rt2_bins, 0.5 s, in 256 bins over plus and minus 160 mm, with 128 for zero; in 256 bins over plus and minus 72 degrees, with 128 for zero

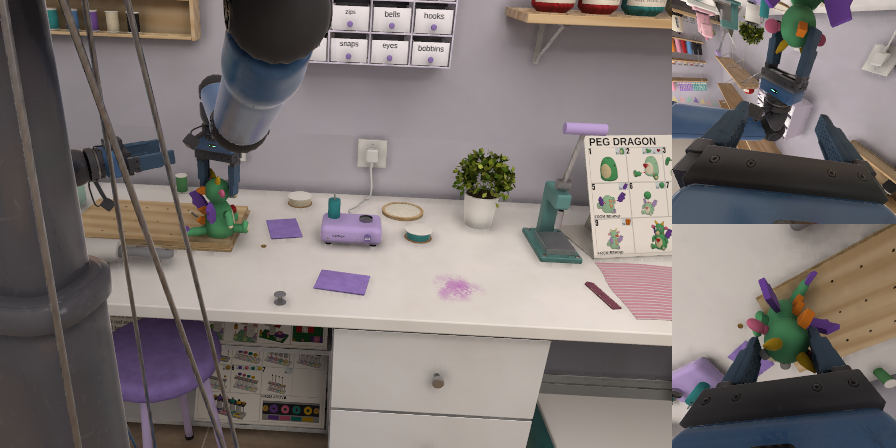R 603 123 140, 0 3 -100, 7 100 3, 65. L 512 211 243, 74 -67 5, 67 74 -4, 94. Base. Camera -530 -437 626, 88 21 -42, 25 -97 4

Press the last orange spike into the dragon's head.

0 128 128 124 129 128 131 185 128 128 128 128 128 128 0 128 128 128
